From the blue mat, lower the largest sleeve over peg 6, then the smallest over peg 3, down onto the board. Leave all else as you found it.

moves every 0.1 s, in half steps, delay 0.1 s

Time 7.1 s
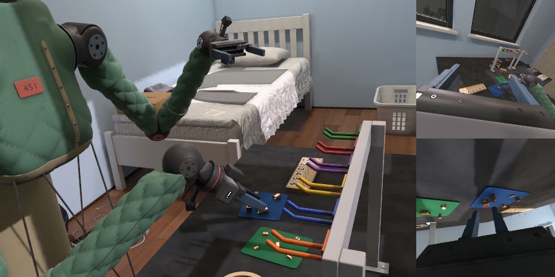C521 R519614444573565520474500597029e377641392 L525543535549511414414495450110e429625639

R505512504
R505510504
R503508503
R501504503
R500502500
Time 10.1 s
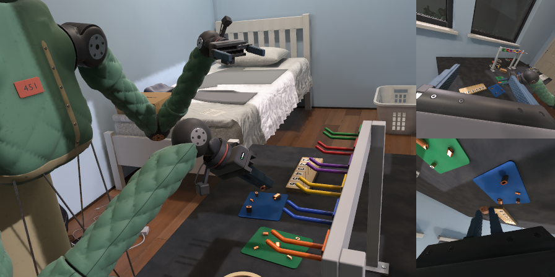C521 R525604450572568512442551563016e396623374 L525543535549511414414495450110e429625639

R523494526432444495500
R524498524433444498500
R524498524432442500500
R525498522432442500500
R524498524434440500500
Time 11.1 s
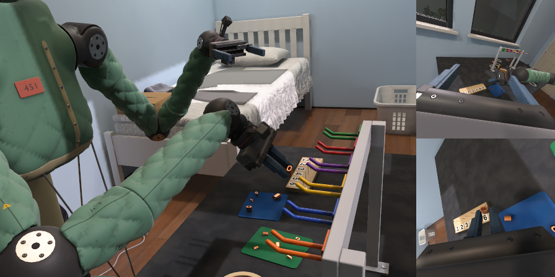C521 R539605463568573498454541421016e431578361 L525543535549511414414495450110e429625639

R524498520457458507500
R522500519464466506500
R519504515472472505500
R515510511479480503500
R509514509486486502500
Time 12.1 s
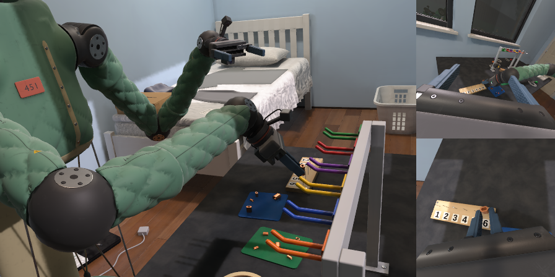C521 R548609469565576494491500400016e444560366 L525543535549511414414495450110e429625639

hold
R498500499
R498506499
R498508499
R498506499
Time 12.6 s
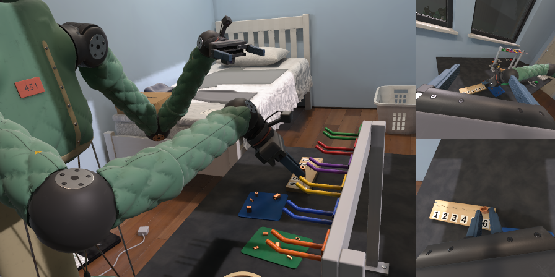C521 R548610469565576494490500400016e444561366 L525543535549511414414495450110e429625639

R498508499
R498512499
R498514499
R498514499
R497514501
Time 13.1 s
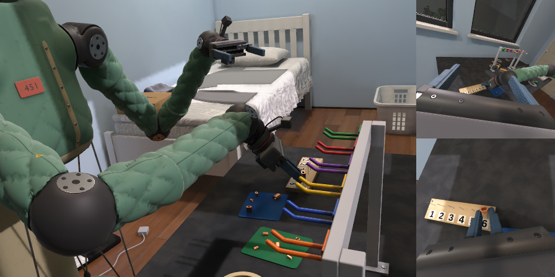C521 R548614469565576494490500400016e444563367 L525543535549511414414495450110e429625639

R496512500
R496506500
R498502499
R498498499
hold
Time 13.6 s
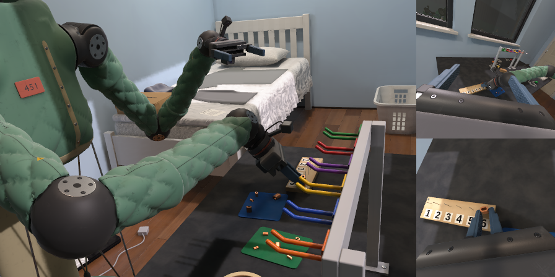C521 R548617469565576494490500400016e443564367 L525543535549511414414495450110e429625639

hold
R498498499500500500510
R498498499500500500507
hold
hold
hold
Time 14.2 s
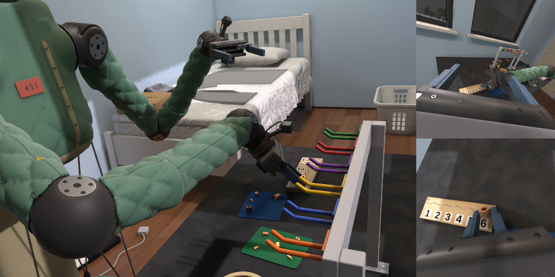C521 R548617469565576494490500400024e443564367 L525543535549511414414495450110e429625639

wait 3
R496486500
R494474499
R491460500e503492499
R489450499
R483434494500498500500 L499502493
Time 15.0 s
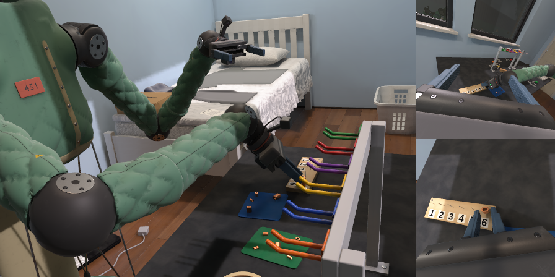C521 R547612469565576494491500400023e444562366 L525543535549511414414495450110e429625639

R476426485501496498500 L503508484500500500493
R460436462500492500500 L508516473502500501500
R445454442500486500500 L511522461504500502482
R437468427500482500500 L517534448506498501500
R434482424500482500500 L522542437508498502489
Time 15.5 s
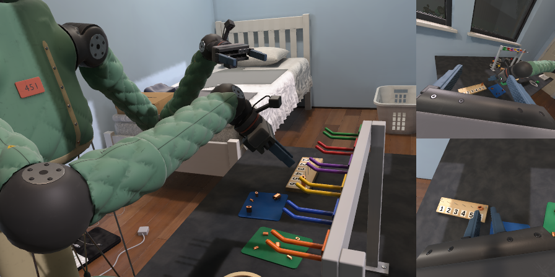C521 R539597462565576497496500400023e437554356 L527546530549512414414494450092e431626638

R433486421500480500500 L527552427509498504500
R433486421500478500500 L530558419509498504489
R436486424500478500500 L531560417511498505500
R434486424500478500500 L533562414513498506488
R436486424502478501500 L530560415513498506500
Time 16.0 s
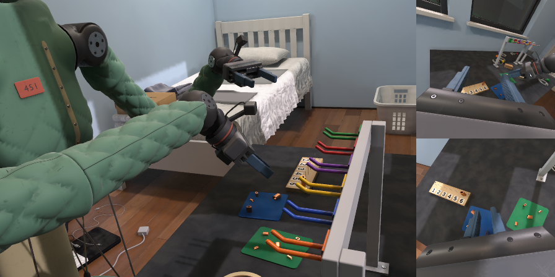C521 R523594443565575509515499401023e414548335 L535561511550520416415496448070e440629629

R434486424502480501500 L526562415515498507489
R437488427500480500500 L507562417515498507500
R442488434500482500500 L486562421513498506489
R447488438499486502500 L458564428513496506500
R451490444499488502500 L438560434515496507488
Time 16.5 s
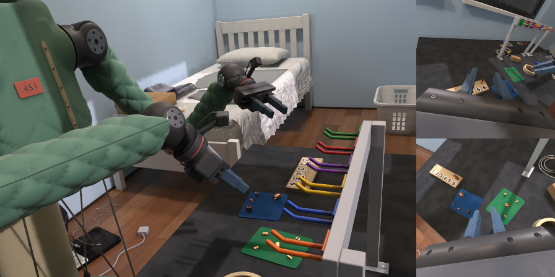C521 R507591424562575521532500405023e387541321 L539577489550532420416498446036e449634613

R455492453500490500500 L426558440515498507500
R463492457500492500500 L426558442513500506491
R469492466500494500500 L430556446511498505500
R477494474500494500500 L437552449509498504500
R482494481 L448552454506500505500
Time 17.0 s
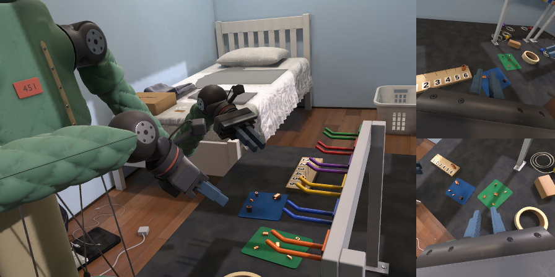C521 R495589411560576526540500408023e366536315 L520595471550545426417500444015e438644598

R488494488 L463552461506500505500
R494496495 L477552468
L489548475504500502500
L501542483
L505534489
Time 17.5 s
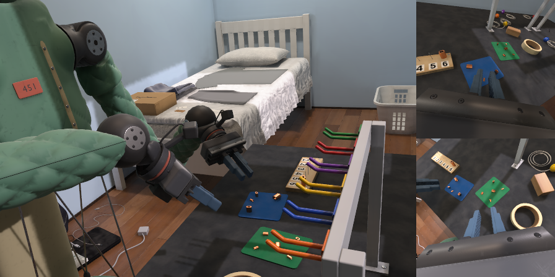C521 R493589408560576527541500409023e363536315 L513607463549549428417500444015e432648594

L505522494
L503514497
L501504498
hold
hold
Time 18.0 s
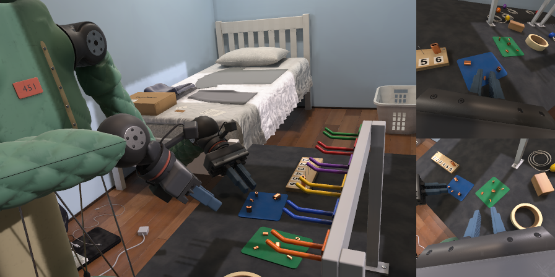C521 R494589408560576527541500409023e363536315 L514613460549550428417500444015e430649593

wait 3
R500496504 L500496504
R499496506
L498496504
hold
hold
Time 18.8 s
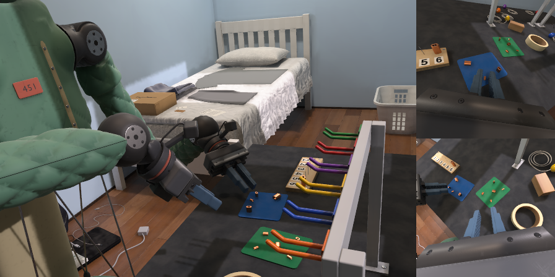C521 R494589409560576527541500409023e364536315 L514613461549550428417500444015e430649593

L500500500
L501504498
L502510496
L502514496
L500514496500498500500
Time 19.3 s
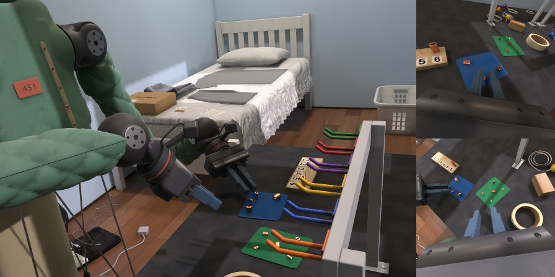C521 R494589408560576527541500409023e364536315 L515615460549550428417500444015e430649593

L500514496
L502512496
L501508498
L501504498
L500502500
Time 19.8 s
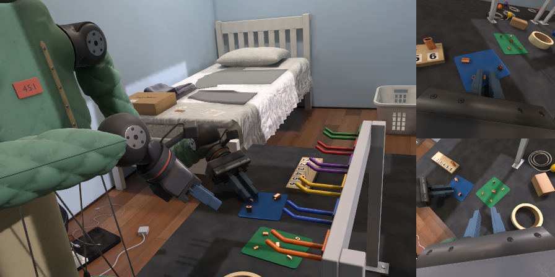C521 R494589408560576527541500409023e364536315 L515618458549550429418500443015e428650592

hold
hold
L499498502500500500497
hold
L499498502500500500497
L499498502500500500497
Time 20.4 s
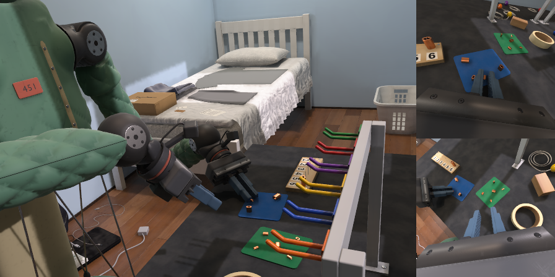C521 R494589408560576527541500409023e364536315 L515619458549550429418500443012e428650591

hold
L499496502500500500497
hold
hold
hold
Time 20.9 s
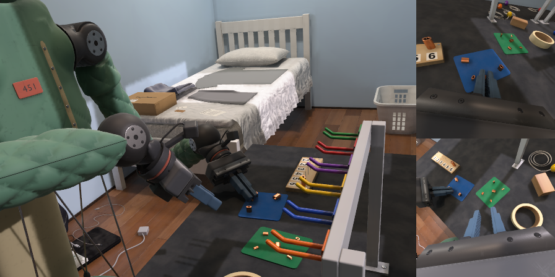C521 R494589408560576527541500409023e364536315 L515618458549550429418500443005e428650591

hold
L499490502500500500507
L499480502
L499468502504504495500
L499460502512510488500
L502452505522518477500
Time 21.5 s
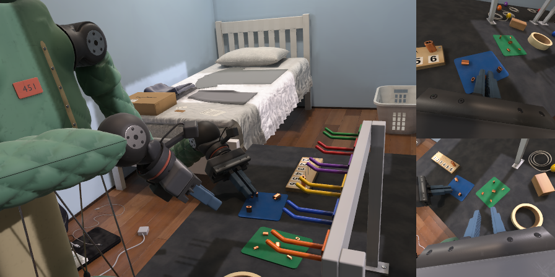C521 R494589408560576527541500409023e364536315 L515614458549550429417504445006e434648591

L509452509531524470500
L518458517542532462500
L530466525549540454500
L535480529553546452500
L537492530554548454500
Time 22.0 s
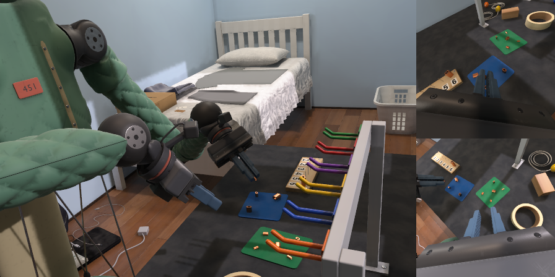C521 R494589408560576527541500409023e364536315 L520605461549558435414546477006e463630605

L538498533555552452500
L538502533553554456500
L536502532552556458500e574400545
L536502532554558459500e567404535
L536502532553558461500
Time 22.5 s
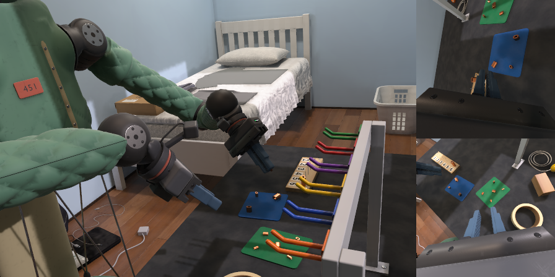C521 R494589409560576527541500409023e363536315 L529605468546567442441572536006e482607617

L537500535551558462500
L537500535550562463500
L537500535548562467500
L540498534547562469500
L542498537546564471500
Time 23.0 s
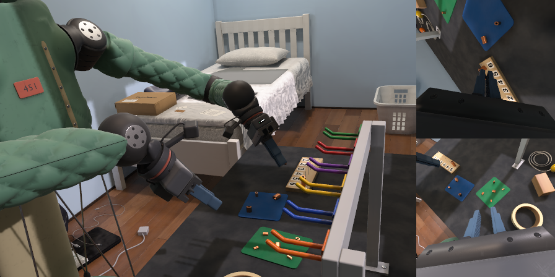C521 R494589409560576527541500409023e363536315 L539606477542577452497555584006e494585626

L540498534542560475500
L541498534539556478500
L538498533533550480500
L537498530527544484500
L530502525523536488500
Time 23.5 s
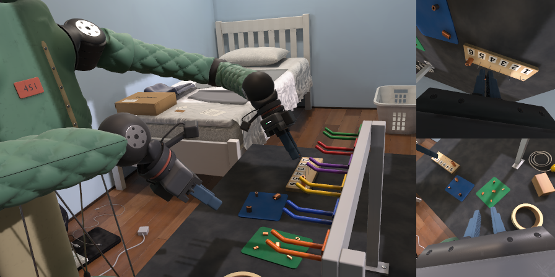C521 R494589409560576527541500409023e363536315 L550606486538584460551517584006e500569630

L529504522518530489500
L521512516512520492500
L514514513509514495500
L504516506
L499512502
